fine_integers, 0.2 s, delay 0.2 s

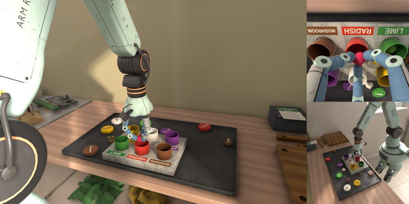R 379 -23 932, 2 0 -100, 50 87 1, 19, tips 0 -15 146, 17 10 146, -15 9 146. Base. Camera -128 -295 1267, 86 37 -35, 38 -92 -5
37869,-2281,93190,8016,30216,87,1862,0,-1460,14599,1678,973,14611,-1539,922,14592,0,0,0

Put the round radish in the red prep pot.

37879,-2347,91906,8014,30230,13,365,0,-957,14397,876,473,14211,-838,621,14291,14,-2,-1
